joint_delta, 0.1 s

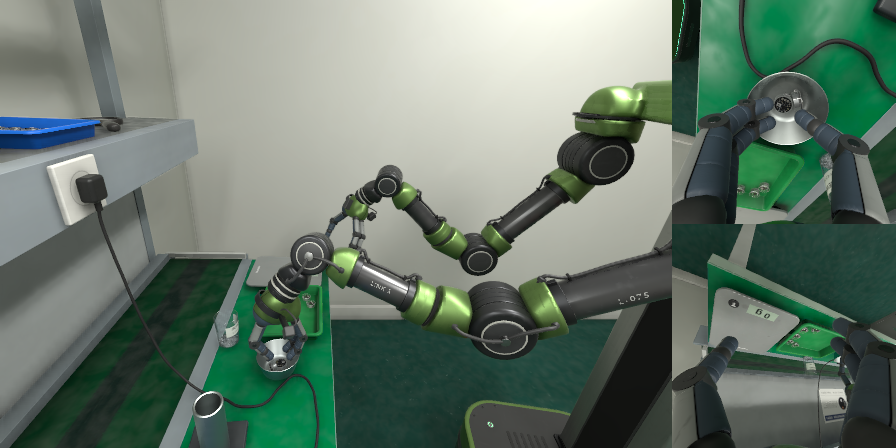R joints -1 31 102 -11 -86 -127, 715 -180 120, 35 36 -87, -71 71 0, 105, tips 0 -61 146, 12 60 147, -12 60 147. L joints -5 49 60 -21 -75 -147, 787 191 44, 0 0 -100, 88 47 0, 21, tips 0 20 145, 12 -20 147, -12 -16 147. Torso joints 430. Camera 620 667 554, 12 -91 -40, -99 -14 4

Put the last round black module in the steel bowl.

R493501498497500503501t500500500i500500500m500500500 L500503504501494498499t500499500i500500500m500500500
